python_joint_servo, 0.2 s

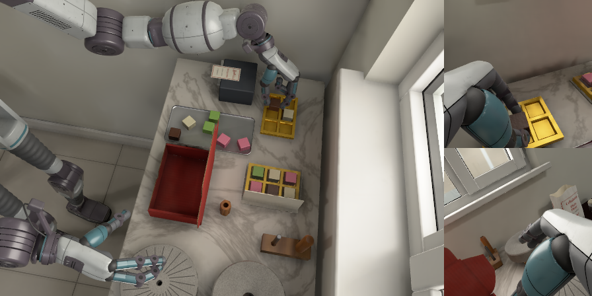R joints -3 15 -12 131 9 -43 68, 544 -71 972, 47 73 -50, 87 -48 11, 119, tips 21 -14 152, 30 130 154, 6 130 155. L joints 24 27 16 87 46 -71 4, 698 479 870, 9 -42 -90, -98 -20 0, 14, tips 21 -33 153, 23 -81 155, 9 -55 79. Torso joints 554. Base. Camera 749 -189 1792, -14 44 -89, 92 38 5
right.servo_j([-0.059, 0.258, -0.209, 2.280, 0.164, -0.747, 1.192])
right.gripper.move(0.119)
right.move_thumb(0.021, -0.014, 0.152)
right.move_index(0.030, 0.130, 0.154)
right.move_middle(0.006, 0.130, 0.155)
left.servo_j([0.420, 0.464, 0.272, 1.512, 0.803, -1.231, 0.064])
left.gripper.move(0.014)
left.move_thumb(0.021, -0.033, 0.153)
left.move_index(0.023, -0.081, 0.155)
left.move_middle(0.009, -0.055, 0.079)
torso.move(0.554)
base.move(0.000, 0.000, 0.000)

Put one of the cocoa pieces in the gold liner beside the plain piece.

left.servo_j([0.405, 0.446, 0.276, 1.510, 0.768, -1.198, 0.090])
left.gripper.move(0.000)
left.move_thumb(0.022, -0.043, 0.151)
left.move_index(0.025, -0.071, 0.153)
